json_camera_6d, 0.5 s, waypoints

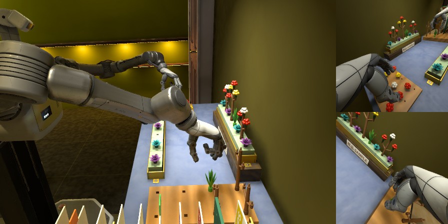R 118 140 763, 5 90 43, 98 -13 17, 43, tips 14 21 134, 25 80 135, 7 81 135, -10 44 71. L 11 -114 1375, -5 100 0, -91 -5 42, 62, tips 12 -12 134, 25 -89 136, 7 -90 135, -11 -44 71. Base. Camera 586, -5 -91 -42
{"right": {"position": [0.118, 0.140, 0.763], "rotation": [-0.206, -0.408, 0.890, 0.977, -0.130, 0.167], "gripper": 0.043, "thumb": [0.014, 0.021, 0.134], "index": [0.025, 0.080, 0.135], "middle": [0.007, 0.081, 0.135], "ring": [-0.010, 0.044, 0.071]}, "left": {"position": [0.011, -0.114, 1.375], "rotation": [-0.416, -0.015, -0.909, -0.908, -0.045, 0.416], "gripper": 0.062, "thumb": [0.012, -0.012, 0.134], "index": [0.025, -0.089, 0.136], "middle": [0.007, -0.090, 0.135], "ring": [-0.011, -0.044, 0.071]}, "base": [0.000, 0.000, 0.000]}

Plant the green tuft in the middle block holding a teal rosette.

{"right": {"position": [0.134, 0.162, 0.727], "rotation": [-0.207, -0.401, 0.892, 0.977, -0.132, 0.168], "gripper": 0.043, "thumb": [0.013, 0.021, 0.134], "index": [0.025, 0.080, 0.135], "middle": [0.007, 0.081, 0.135], "ring": [-0.010, 0.044, 0.071]}, "left": {"position": [0.011, -0.115, 1.375], "rotation": [-0.416, -0.015, -0.909, -0.908, -0.045, 0.416], "gripper": 0.062, "thumb": [0.013, -0.012, 0.134], "index": [0.025, -0.089, 0.136], "middle": [0.007, -0.090, 0.135], "ring": [-0.011, -0.044, 0.071]}, "base": [0.000, 0.000, 0.000]}
